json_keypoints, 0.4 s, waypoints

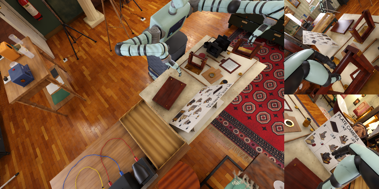R 458 -341 254, 0 0 -100, 99 17 0, 81, tips 13 -10 103, 18 89 104, 3 90 105. L 672 176 256, 0 -1 -100, 0 100 -1, 4, tips 15 -31 104, 20 -49 106, 1 -46 104. Base. Camera 805 -731 1037, -43 13 -89, 64 74 -20
{"right": {"points": [457.8, -340.6, 374.3, 408.4, -349.7, 254.2, 507.5, -332.5, 254.4], "thumb": [12.6, -10.3, 103.3], "index": [17.8, 89.0, 104.3], "middle": [3.4, 89.6, 105.3]}, "left": {"points": [671.8, 177.0, 376.2, 671.7, 188.0, 256.1, 671.7, 164.4, 256.2], "thumb": [14.9, -31.3, 104.4], "index": [20.0, -49.0, 105.7], "middle": [0.6, -45.9, 104.1]}, "base": [0.0, 0.0, 0.000]}

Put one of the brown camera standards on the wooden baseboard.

{"right": {"points": [458.3, -341.7, 373.8, 408.9, -350.6, 253.7, 508.0, -333.3, 253.8]}, "left": {"points": [672.2, 175.9, 376.9, 672.1, 185.2, 256.9, 672.1, 165.2, 257.0], "thumb": [17.0, -59.2, 89.8], "index": [17.6, -35.8, 100.3], "middle": [4.2, -35.0, 97.5]}, "base": [1.4, -108.7, 0.002]}
